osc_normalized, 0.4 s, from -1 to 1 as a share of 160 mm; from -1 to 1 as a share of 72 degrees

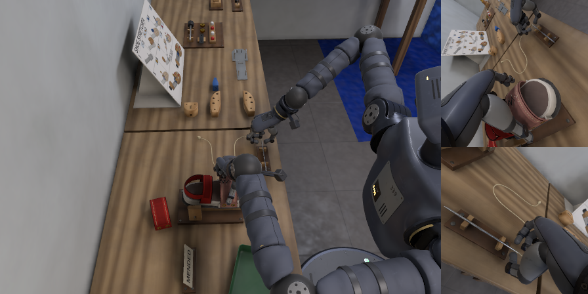R 401 -372 12, 0 0 -100, 100 5 0, 8, tips 18 31 106, 18 63 108, 6 44 74, -10 40 66, -21 39 60. L 519 -103 111, 26 1 -96, -5 100 0, 96, tips 15 12 123, 23 -106 124, 6 -106 125, -10 -40 66, -21 -39 60. Base. Camera 525 586 986, 2 -69 -72, -100 -2 0

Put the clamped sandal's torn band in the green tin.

[0.001, -0.001, -0.011, 0.000, 0.000, 0.000, 0.85, 0.000, 0.000, 0.000, 0.000, 0.000, 0.000, 0.000, 0.000, 0.000, 0.000, 0.000, 0.000, 0.000, 0.000, 0.000, -0.004, -0.004, -0.118, 0.001, 0.002, 0.001, -1.00, 0.000, 0.000, 0.000, 0.000, 0.000, 0.000, 0.000, 0.000, 0.000, 0.000, 0.000, 0.000, 0.000, 0.000, 0.000, 0.000, 0.000, 0.000]
